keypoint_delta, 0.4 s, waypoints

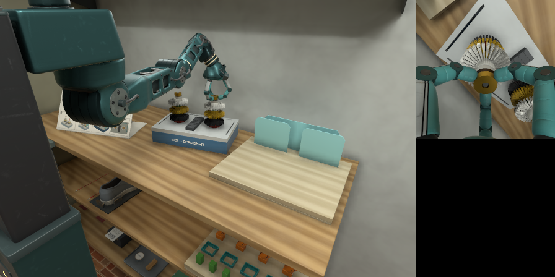R 28 358 1083, 0 100 0, -100 0 6, 29, tips 0 -23 136, 19 11 136, -21 12 136. Base. Camera 1366, 0 45 89, 100 0 0

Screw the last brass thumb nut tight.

R500500501503500524498500475t500496500i503501500m497501500 B500500500
